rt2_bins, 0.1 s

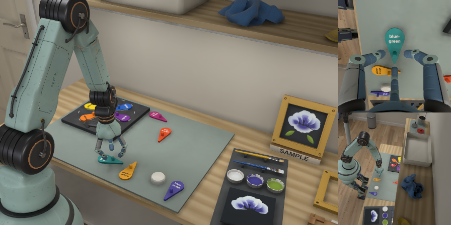R 338 13 55, 2 -5 -100, 95 -30 3, 48, tips 0 -32 147, 28 16 146, -28 16 146. Base. Camera -472 -698 912, 73 42 -54, 50 -86 1

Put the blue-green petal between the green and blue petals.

0 128 127 124 128 128 128 191 128 133 128 124 126 128 132 126 128 128 128 128
